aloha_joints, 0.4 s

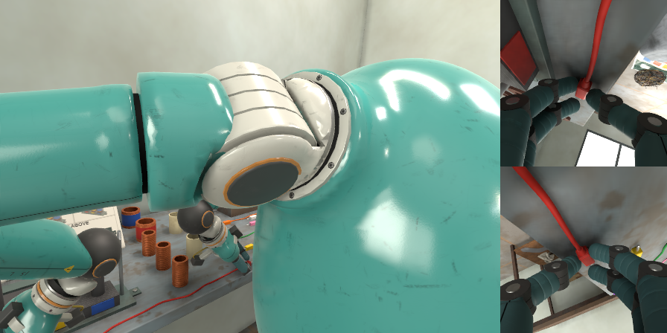R joints 106 0 -114 88 100 -90 124, 310 -40 19, 9 -68 -73, 92 -22 32, 6, tips 0 -11 145, 12 13 147, -12 12 146. L joints 50 81 -82 130 -149 97 -96, 314 464 19, 21 66 -72, -95 -4 -32, 6, tips 0 11 144, 12 -13 147, -12 -11 147. Torso joints 482. Base. Camera -168 411 411, 71 -67 -21, -68 -73 5
[0.875, 1.414, -1.428, 2.260, -2.594, 1.695, -1.682, 0.05, 0.000, 0.011, 0.144, 0.012, -0.013, 0.147, -0.012, -0.011, 0.147, 1.850, 0.008, -1.996, 1.535, 1.750, -1.574, 2.164, 0.05, 0.000, -0.011, 0.145, 0.012, 0.013, 0.147, -0.012, 0.012, 0.146, 0.482, 0.000, 0.000, 0.000]

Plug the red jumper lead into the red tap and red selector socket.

[0.874, 1.417, -1.428, 2.256, -2.600, 1.681, -1.682, 0.00, 0.000, 0.000, 0.139, 0.012, -0.002, 0.142, -0.012, 0.001, 0.142, 1.854, 0.012, -1.995, 1.536, 1.749, -1.575, 2.161, 0.05, 0.000, -0.013, 0.146, 0.012, 0.014, 0.146, -0.012, 0.005, 0.147, 0.481, 0.000, 0.000, 0.000]
